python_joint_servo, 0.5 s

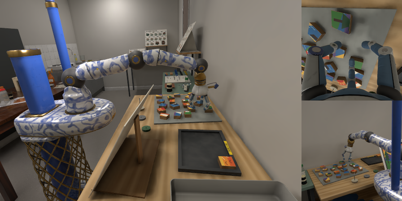R joints -9 72 -11 33 24 70 113, 732 125 68, 9 23 -97, -40 -88 -25, 58, tips 0 -37 146, 32 18 147, -32 19 147. Torso joints 589. Base. Camera 532 -771 448, -10 93 -35, 99 8 -6
arm.servo_j([-0.157, 1.256, -0.189, 0.580, 0.427, 1.222, 1.970])
arm.gripper.move(0.058)
arm.move_thumb(0.000, -0.037, 0.146)
arm.move_index(0.032, 0.018, 0.147)
arm.move_middle(-0.032, 0.019, 0.147)
torso.move(0.589)
base.move(0.000, 0.000, 0.000)

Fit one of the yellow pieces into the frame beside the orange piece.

arm.servo_j([-0.158, 1.254, -0.189, 0.584, 0.426, 1.220, 1.971])
arm.move_index(0.031, 0.018, 0.147)
base.move(0.001, 0.081, 0.001)
